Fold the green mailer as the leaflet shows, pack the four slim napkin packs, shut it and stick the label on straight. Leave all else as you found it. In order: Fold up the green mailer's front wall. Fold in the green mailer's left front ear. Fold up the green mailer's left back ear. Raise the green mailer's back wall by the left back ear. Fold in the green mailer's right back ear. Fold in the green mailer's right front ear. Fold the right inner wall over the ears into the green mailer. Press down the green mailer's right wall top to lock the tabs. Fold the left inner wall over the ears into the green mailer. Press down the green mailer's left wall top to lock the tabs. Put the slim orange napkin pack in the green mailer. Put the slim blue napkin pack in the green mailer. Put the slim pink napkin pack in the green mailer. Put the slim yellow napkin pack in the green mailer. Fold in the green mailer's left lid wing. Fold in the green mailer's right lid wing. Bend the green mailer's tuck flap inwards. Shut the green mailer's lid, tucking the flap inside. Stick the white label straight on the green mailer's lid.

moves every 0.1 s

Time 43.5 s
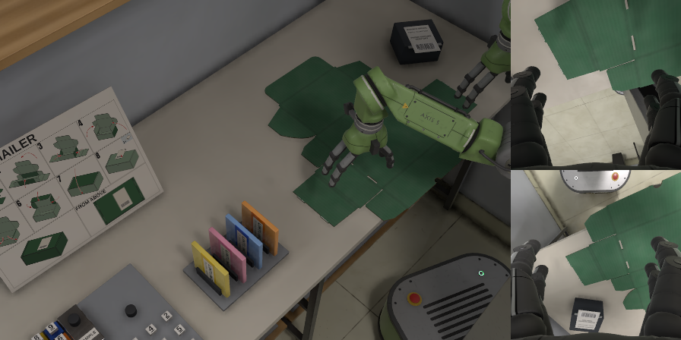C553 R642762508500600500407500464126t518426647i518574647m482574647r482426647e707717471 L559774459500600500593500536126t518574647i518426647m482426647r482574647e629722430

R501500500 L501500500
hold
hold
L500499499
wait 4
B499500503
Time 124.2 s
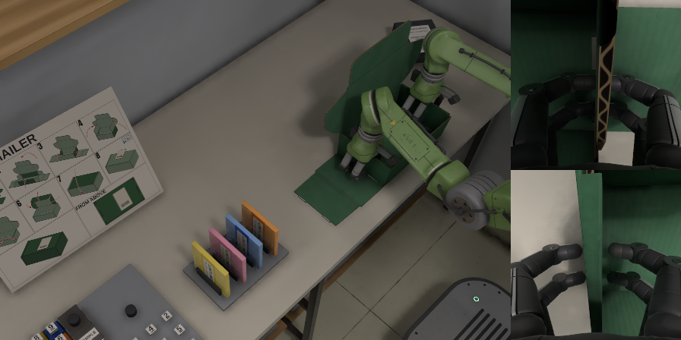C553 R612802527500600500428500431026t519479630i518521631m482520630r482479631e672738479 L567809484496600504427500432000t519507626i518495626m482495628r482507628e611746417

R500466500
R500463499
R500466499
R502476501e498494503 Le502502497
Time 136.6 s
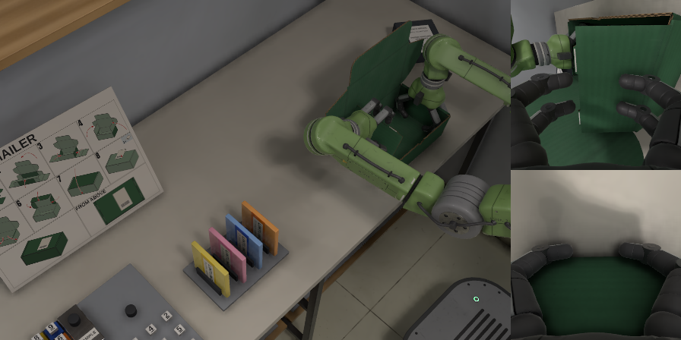C553 R612809526499600500569501428048t519468631i518532631m482532630r482468630e673744479 L573773488560556558460583461048t518532630i518468630m482468631r482532630e599740409

Rm500503506 L494515496
L492518493499500501500t500501501
L493518494495500505500
L496520497490500508500i500505499r500503502
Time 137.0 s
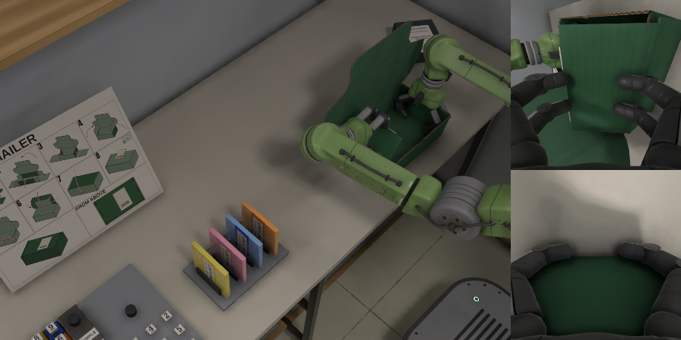C553 R612808526498600500569501428048t519468631i518532631m482532631r482467631e673744479 L571778486558559557457581460051t518529628i518462632m482463632r482528629e598740409

L500522500487500511500i500508498m500507498r500505502
Rm500504505 L501522501487500511500t500505504i500509498m500509498r500507504
Rr500490504 L502519502492500507500t500506505i500511497m500511497
Rm500505505 L500509503497500502500t500506503i500503499m500503499r500507503
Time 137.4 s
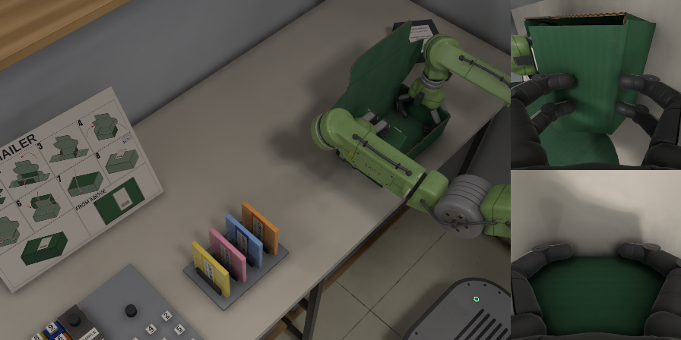C553 R612808526498600500569501428048t519468631i518532631m482532631r482468631e673744478 L571784486548575546446567449047t518532631i518469630m482469630r482532631e601741410

Lt500501500r500501500
Lt500498499i500498501m500498501r500498499
hold
Rr500490504 Li500498501m500497501
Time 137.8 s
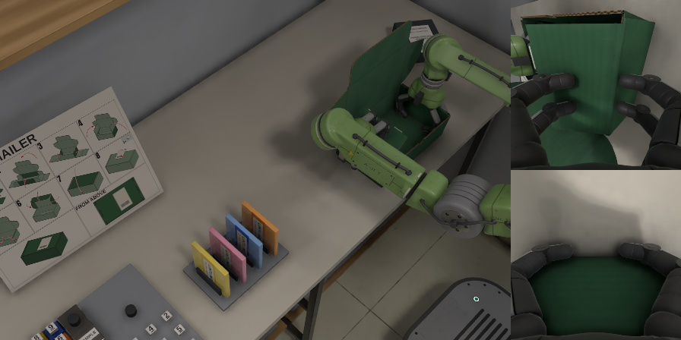C553 R612808526498600500569501428048t519468631i518532631m482533631r482468631e673744479 L570785486548575546446567448047t518532631i518469630m482470630r482533631e601741410

L500503501498500502500i500498501
L500507502492500508500i500498501
L501511503488500513500
Rr500490503 L501512503486500515500
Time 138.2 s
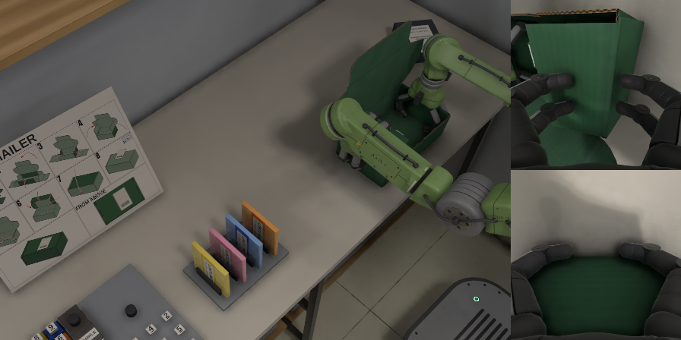C553 R612808526498600500569501428048t519468631i518532631m482533631r482468631e673744479 L570788486538585537439553442049t518532631i518467631m482467631r482532631e603741411

Rm500504504 L501512502486500514500
L501514502486500514500m500501500
L501516502487500513500m500501500
L502516503488500513500i500502500
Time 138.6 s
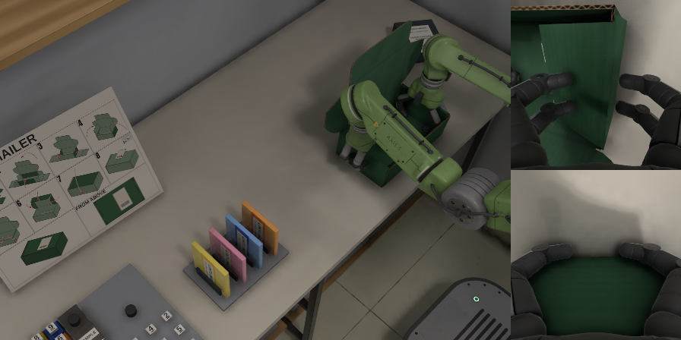C553 R612809526499600500569501428048t519468631i518532631m482533630r482468630e673744479 L570793486520596519431528434049t518532631i518467631m482468630r482532631e606742415

Rm500503505r500490504 L503516504488500512500
L502515503489500511500
L501514502492500508500i500501500
L500513501495500506500
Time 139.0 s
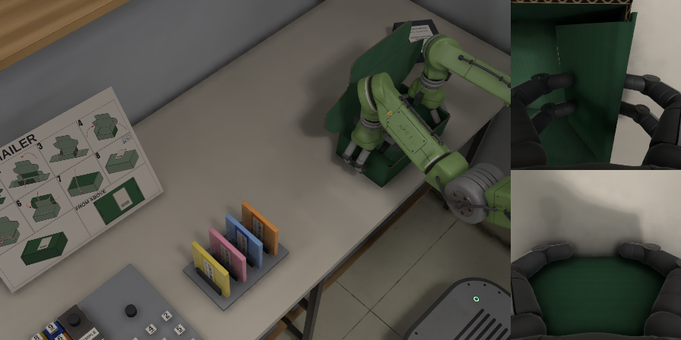C553 R612809526498600499569501428048t519468631i518532631m482533630r482468630e673744479 L571799486507600506428509431048t518532631i518468631m482468630r482532631e609742418

L499510501496500504500
L499507500
Rm500503506
Rr500490505
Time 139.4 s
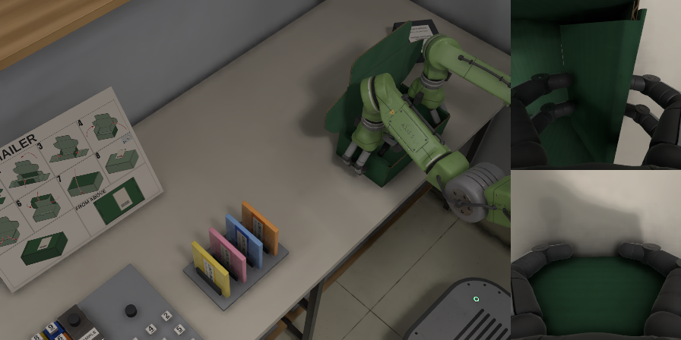C553 R612809526498600499569501428048t519468631i518532631m482533630r482468630e673744479 L571801486504600504428506431048t518532631i518468631m482468631r482532631e609742419

hold
L499503500t500496500r500496500
L497508498498500502500r500495500
L494512496497500503500
L493512495497500503500t500494500r500494500
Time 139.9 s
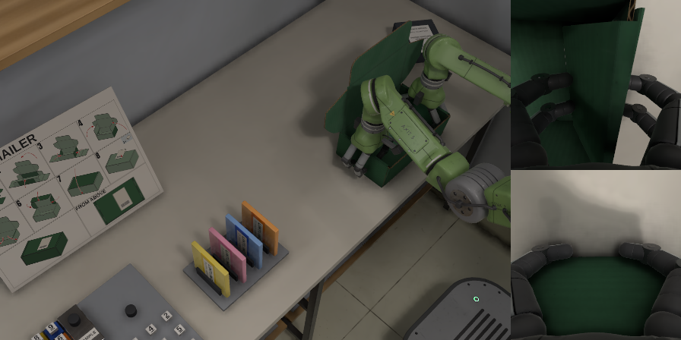C553 R612809526498600499569501428048t519468631i518532631m482532630r482468631e673744479 L570804485502600501428502431044t518528631i518468631m482468631r482528631e609743419

L493510495r500494500
L495507496r500495500
L497505498r500494500
Lt500499500r500494500
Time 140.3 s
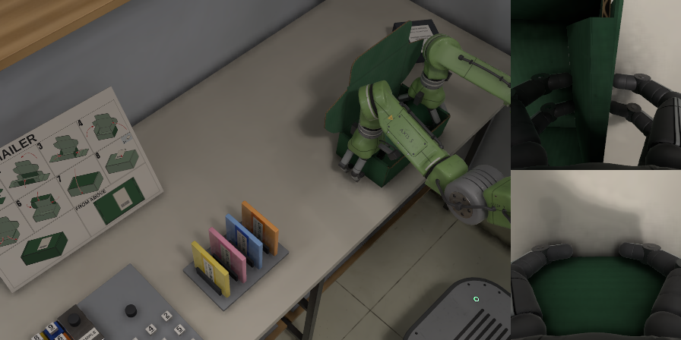C553 R612809526498600499569501428048t519468631i518532631m482532630r482468631e673744479 L568806483501600500428501431039t518523631i518468631m482468631r482522631e609744419

Rr500491504 Lr500494500
Lr500494500
Lt500499500r500494500
Lt500503500r500494500
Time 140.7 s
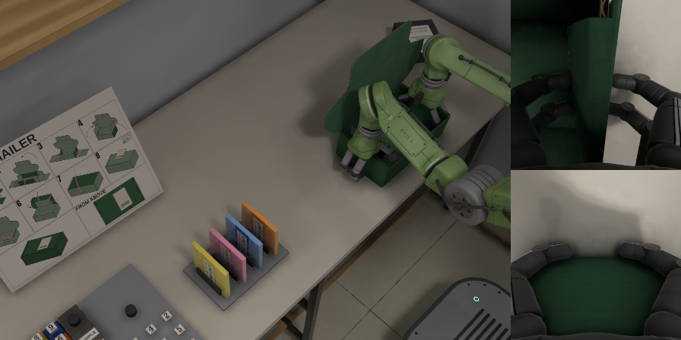C553 R612809526498600499569501428048t519468631i518532631m482533630r482468631e673744479 L568806483500600500428501431039t518522631i518468631m482468631r482515631e609744419

Lr500494500
Lr500494500
L499501501t500497498i500507498m500507498r500494496
Lt500489495i500518493m500519493r500484489
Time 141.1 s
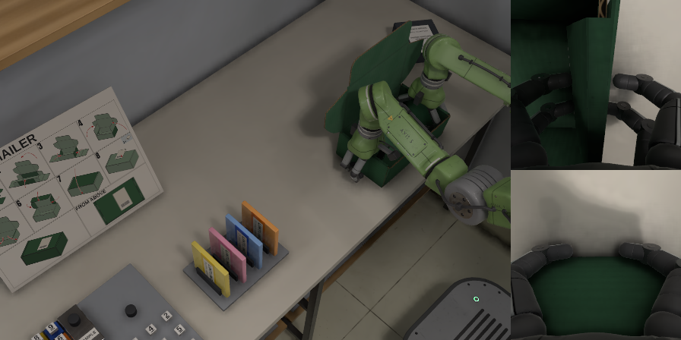C553 R612809526498600499569501428048t519468631i518532631m482533630r482468631e673744479 L568806483500600500428501431040t518525630i518468631m482468631r482511632e609744419

Lt500482491i500529486m500529486r500476480
Lt500483491i500531483m500531483r500472476
Lt500490495i500525485m500525485r500473477
Lt500492498i500517491m500518491r500471478
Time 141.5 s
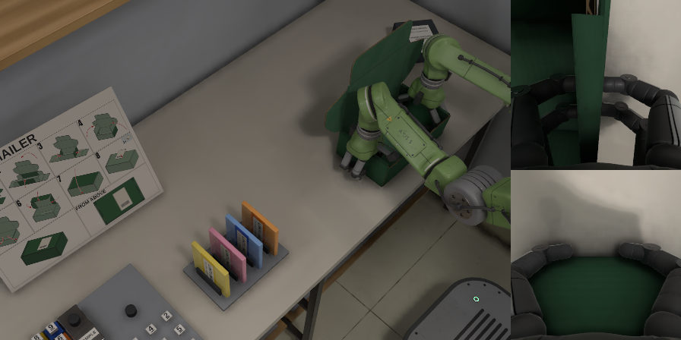C553 R612809526499600499569501428048t519468631i518532631m482533630r482468630e673744479 L567807482500600500428500430007t518509623i518486624m482486624r482507628e609744419

Li500517492r500471479
Li500518491r500471478
Lt500492495i500518488m500519488r500471475
hold
Lr500471474
Lt500495497i500512493m500512493r500480486
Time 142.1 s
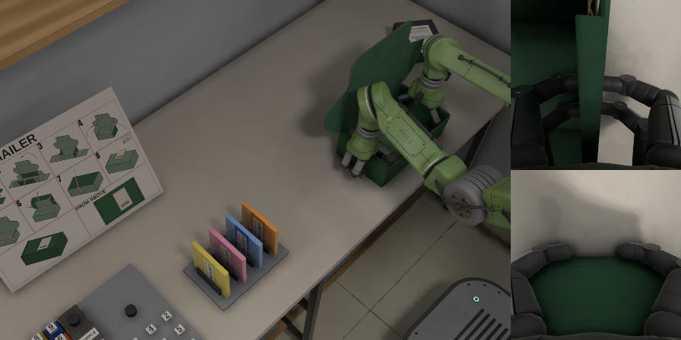C553 R612809526499600500569501428048t519468631i518532631m482533630r482468631e673744479 L567807482500600500428500431005t518508625i518486627m482486627r482507631e609744419

Lt500499499i500503499m500503499r500496498
Lt500501500i500499500m500499500r500501500
Lt500502500m500498500r500501500
Lt500502500i500497500m500497500r500501500
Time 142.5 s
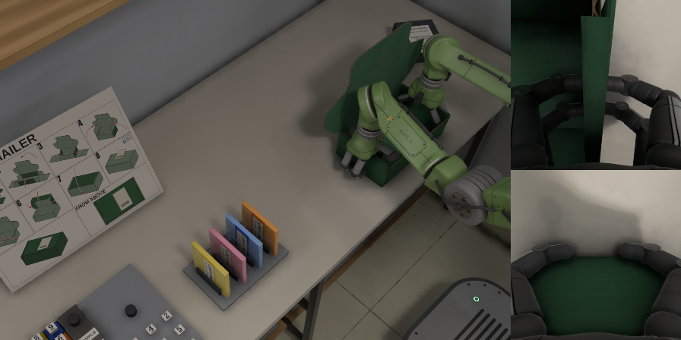C553 R612809526499600499569501428048t519468631i518532631m482533630r482468631e673744479 L567806482500600500428500431009t518510625i518485627m482485627r482509631e609744419

Lt500502500i500497500m500497500r500501499
Lt500508502i500493501m500494501r500508499
Lt500510504i500494503m500495503r500513499
Rr500492505 Lt500509504i500497503r500513499
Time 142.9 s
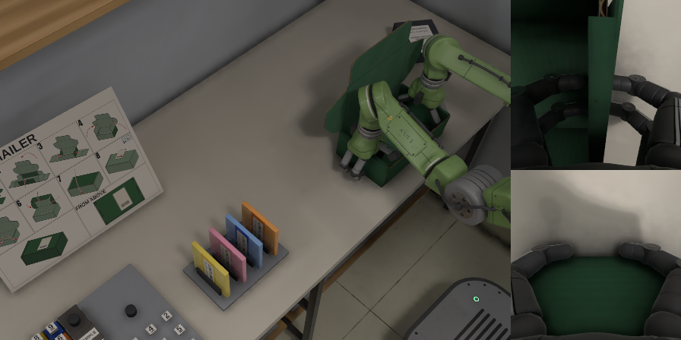C553 R612809526498600499569501428048t519468631i518532631m482533630r482468631e673744479 L568806483500600500428500431024t518519628i518479629m482479629r482519630e609744419

Lt500504503m500500502r500506500
Lm500500501r500501500
hold
Rr500491504 Lr500498500
hold
Rm500502505 L499501500
